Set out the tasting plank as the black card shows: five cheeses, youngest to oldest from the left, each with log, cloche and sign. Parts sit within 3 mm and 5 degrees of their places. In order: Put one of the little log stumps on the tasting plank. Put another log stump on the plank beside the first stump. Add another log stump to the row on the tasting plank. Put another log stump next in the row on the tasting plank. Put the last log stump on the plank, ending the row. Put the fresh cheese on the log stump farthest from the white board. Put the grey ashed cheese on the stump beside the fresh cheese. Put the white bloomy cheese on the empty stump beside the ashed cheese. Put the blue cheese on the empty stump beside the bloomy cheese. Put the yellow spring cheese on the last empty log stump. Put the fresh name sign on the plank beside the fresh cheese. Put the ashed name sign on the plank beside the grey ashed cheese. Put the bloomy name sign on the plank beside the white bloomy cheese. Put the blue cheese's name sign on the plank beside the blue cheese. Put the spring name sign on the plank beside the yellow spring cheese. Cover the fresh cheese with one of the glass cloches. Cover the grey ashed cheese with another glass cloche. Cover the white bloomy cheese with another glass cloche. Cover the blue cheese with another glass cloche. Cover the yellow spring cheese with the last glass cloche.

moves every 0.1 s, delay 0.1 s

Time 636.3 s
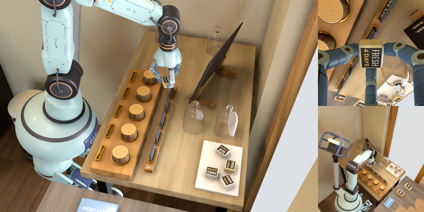C546 R506717495500600499594499465034t500474646i523513646m480512646e424625489

R474507550501524500500
R475510547501521501500
R480513540502516501500
R485516530502511500500
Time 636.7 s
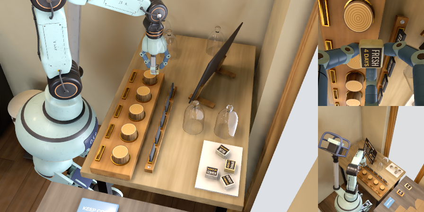C546 R495721515500600499578499438034t500474646i523513646m480512646e420624485

R490519520501508500500
R495519511501506501500
R498512505t500508497i491491496m505497498
Rt500507498i492492497m504498499
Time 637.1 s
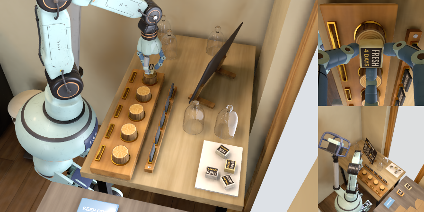C546 R492728521500600500572500431034t500474646i523513646m480512646e423625486

R500500500i493492497m503498499
hold
hold
hold
R500503500
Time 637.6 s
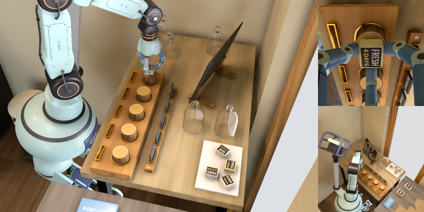C546 R492728521500600500572500431035t500474647i523513646m480512646e423625486

R499506500500501500500
R499507500
R500506500
R501505500
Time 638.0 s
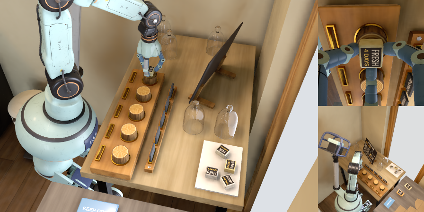C546 R492731521500600500572500430035t500474647i523513646m480512646e425625486

R500504500
hold
Rt500508497i491492496m503497499
Rt500509496i490491495m504496498
Rt500508497i491492496m503497499
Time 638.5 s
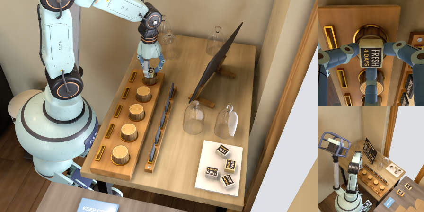C546 R492732521500600500572500430035t500474647i523513646m480512646e425625487

Rt500506498i493494497m503498499
Rt500502500i498498500m501499500
Rt500499500i501500500m499501500
Rt500497500i503501500m497502500
Rt500495500i504502500m495503500
Rt500493500i507504500m493504500
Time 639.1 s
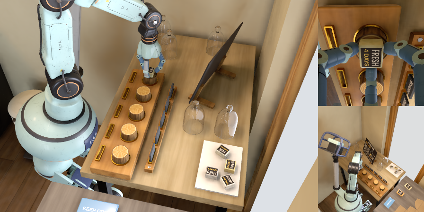C546 R492732521500600500572500430041t500471647i525514647m477514646e425625487

Ri504503500m494503500
Rt500498500
R501499500
R501492498
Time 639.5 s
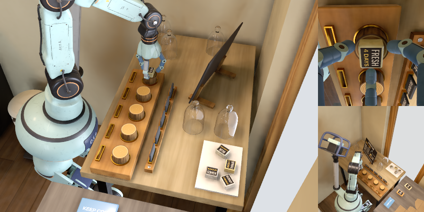C546 R492732521500600500572500430052t500466647i529517647m471517646e425625487

R502484495
R507481485500499499500
R513482473500498500500
R519484461500497500500
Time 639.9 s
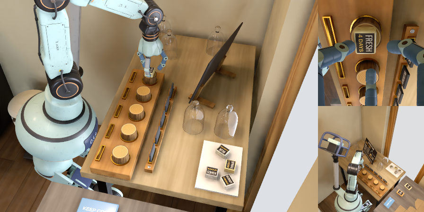C546 R494725516500600501573500431052t500466647i529517647m471517646e422625486

R524487452499496500500
R526489446499495500500
R527492444499494500500
R528492443499493500500
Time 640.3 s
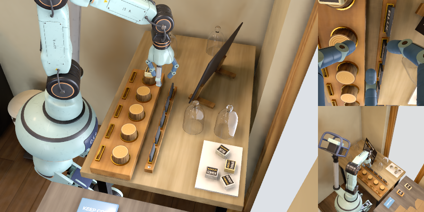C546 R504720495500600501577501436052t500466647i529517647m471517646e423624488

R528492443499493500500
R527492443499493499500
R527492443498492499500
R528492443498492499500
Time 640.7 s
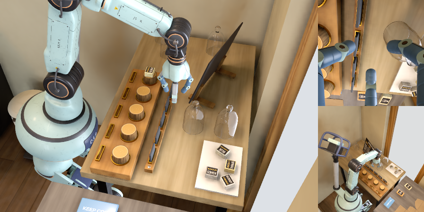C546 R517715467500600501584501446052t500466647i529517647m471517646e437627488

R528493443499492500500
R528493443499492500500
R527493445499493499500
R525494449499493499500
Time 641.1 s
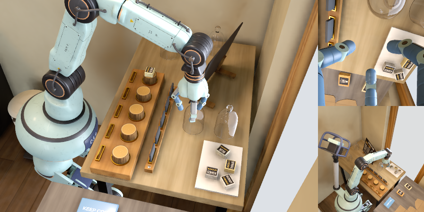C546 R528712445500600501589501455052t500466647i529517647m471517646e449632481

R523497454499494500500
R521503459499495500500
R518508463499496500500
R515515469499496499500
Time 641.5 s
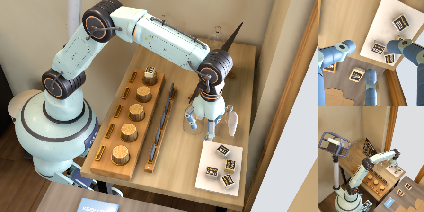C546 R537712425500600501593501463052t500466647i529517647m471517646e462641470

R513521474499496499500
R511527480499497500500
R508531484499497500500
R505537489499497499500
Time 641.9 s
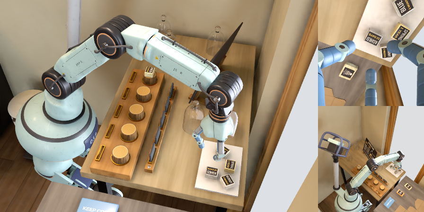C546 R543722414500600500595501468052t500466647i529517647m471517646e470650462

R503540494500497499500
R502535498
R501527499500498500500
R500514500
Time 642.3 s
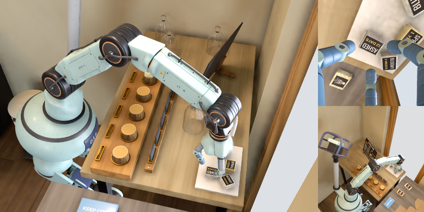C546 R544738412500600501596500472052t500466647i529517647m471517646e473654459

hold
R499501501
hold
R500500500
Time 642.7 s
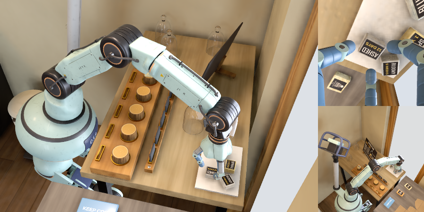C546 R543740412500600500596500473052t500466647i529517647m471517646e474655459

hold
R500505499499500500500
R500511499
R500514500
R500513500
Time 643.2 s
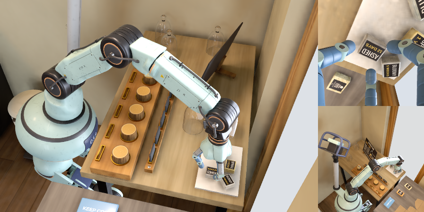C546 R544742412500600500596500473052t500466647i529517647m471517646e474655459

R500510500
R500507500
hold
R500501500
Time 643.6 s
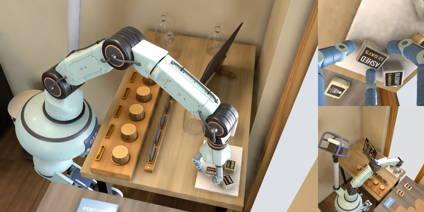C546 R544747412500600500596500473052t500466647i529517647m471517646e475657458

hold
hold
Rt500506500i495497500m504498501
Rt500512500i490494500m510494501
Rt500513500i490494500m510494500
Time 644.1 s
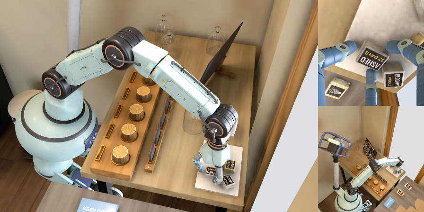C546 R544747412500600500596500473042t500472647i526515647m474515647e475657458

Rt500502499i498498499m503499499
Rt500503498i495497497m505497497
Rt500506496i490495495m510495495
R500498500t500508497i488494495m511494495
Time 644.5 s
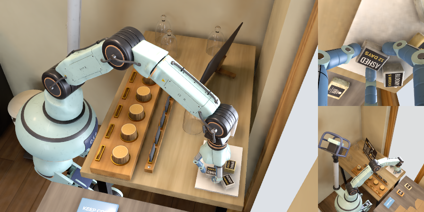C546 R544747412500600500596500473036t500475646i523513646m477513647e475657458

R500490501i489495496
R498482503
R493477510500497500500
R487477519500494500500
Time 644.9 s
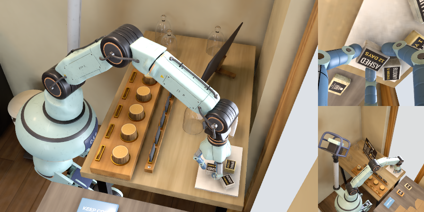C546 R543742413500600500596500473035t500476646i523513646m477512646e474655459

R479479530500489500500
R472483540500483501500
R468488547501477501500
R466491551501472501500
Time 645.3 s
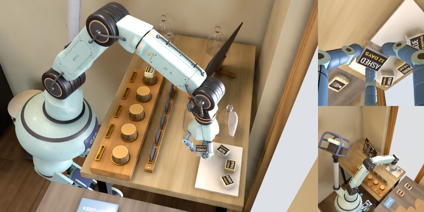C546 R533733427500600499600500494035t500476646i523513646m477512646e464643469

R465493553501469501500
R465494552501467501500
R464494552501465500500
R464494553501465500500
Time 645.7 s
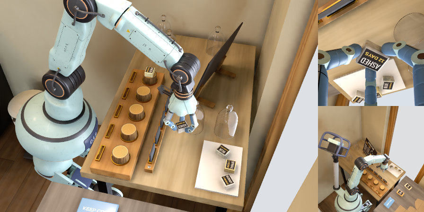C546 R518730450500600499591500541034t500476646i523513646m477512646e448631482

R464494553500465501500
R464495553500466501500
R465495552501469501500i489496496m511496496
R465494551501471501500
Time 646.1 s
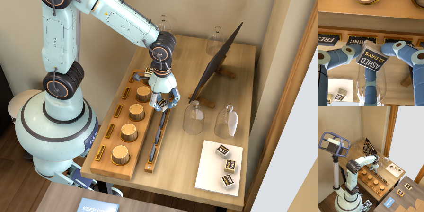C546 R500728477501600499555500584034t500477646i523513646m477513646e423624491

R468495547501475501500
R472498541501481501500
R480503530501488501500
R487507521502492501500
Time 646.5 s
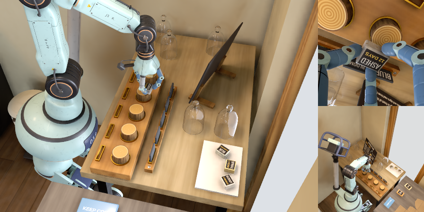C546 R489727493501600499529501596034t500477646i523513646m477513646e412624489

R494505511502496501500
hold
hold
R500500500
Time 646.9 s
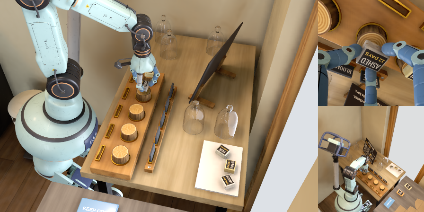C546 R486728497500600500524500597034t500477646i523513646m477513646e410624487

hold
R499503499
R499506499500500501500
R499507499
R500507500
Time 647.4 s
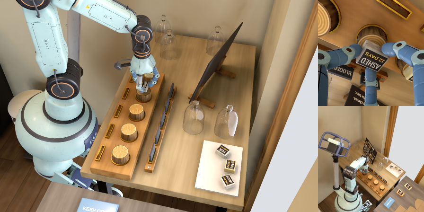C546 R486730497499600500524500597034t500477646i523513646m477513646e411624488

R500506500
R500504500
hold
hold
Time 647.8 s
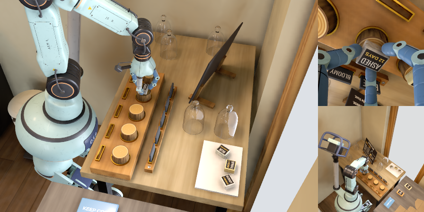C546 R486732497499600500524500597035t500477646i523513646m477513646e412624488

Rt500503499i494498498m506498498
Rt500501500i499500500m501500500
Rt500498500i502501500m498501500
Rt500496500i503502500m497502500
Rt500488500i509505500m491505500
R500501500t500488500i509505500m491505500
Ri505503500m494503500
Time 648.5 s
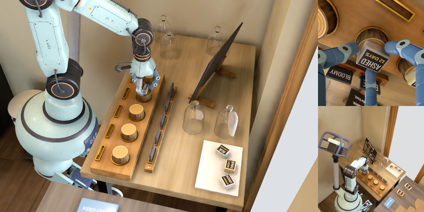C546 R486732497499600500524500597049t500469646i529516646m472516646e412624488

Rt500497500m498501500
R500495500
R501487499
R504481495
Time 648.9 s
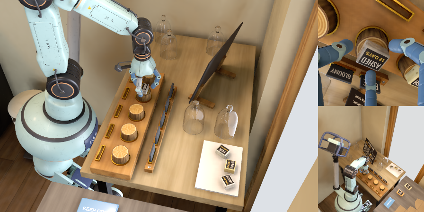C546 R486731497499600500524500597058t500463646i532518646m468518646e412624488

R509479488
R517482479499499500500
R524487471
R530490462
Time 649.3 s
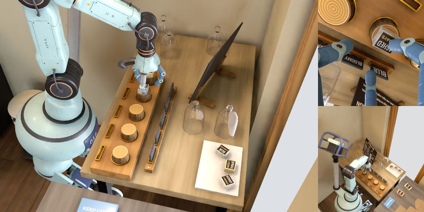C546 R493722488499600500524500597058t500463646i532518646m468518646e414624490

R535494456500499500500
R537498453
R539500451499499499500
R538500452499499499500
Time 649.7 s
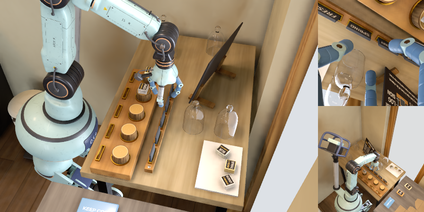C546 R507720470499600501523499597058t500463646i532518646m468518646e427625490

R538500451
R538501451499499499500
R539501450
R539501451499499500500
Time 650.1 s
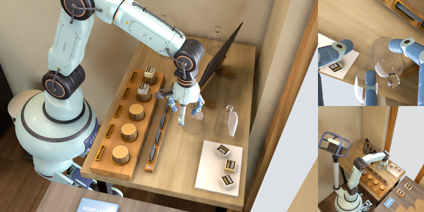C546 R523720448499600501521499598058t500463646i532518646m468518646e446630483

R538501452499498500500
R538501452
R537501453499499499500
R534504458
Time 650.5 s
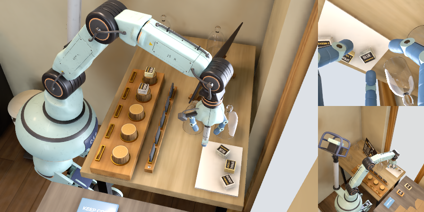C546 R542720424499600501519500598058t500463646i532518646m468518646e468646467

R530509463
R526514468
R522518473499499499500
R518523479
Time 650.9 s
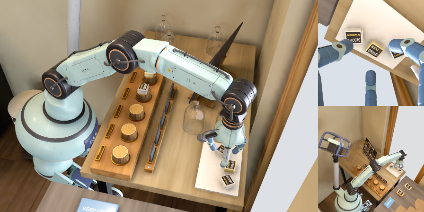C546 R552725410499600500519500598058t500463646i532518646m468518646e478660458

R514528484
R509529489
R505528494
R502520498
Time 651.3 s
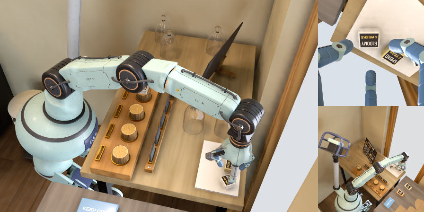C546 R557737404499600500518500598058t500463646i532518646m468518646e484673451

R501508500
hold
hold
R500506500500499500500
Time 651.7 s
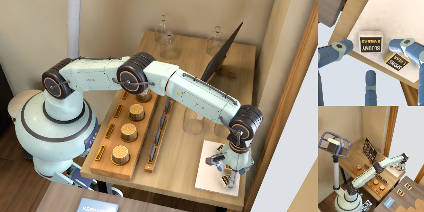C546 R558740404500600500518500598058t500463646i532518646m468518646e485674451

R500511500
R500514500
R500513500
R500511500
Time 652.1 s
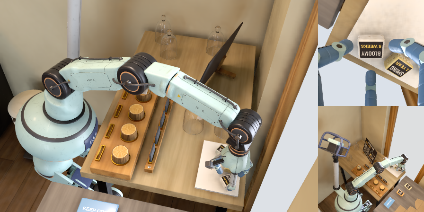C546 R557745404499600500517500599058t500463646i532518646m468518646e485675451

R500507500
R500504500
hold
hold
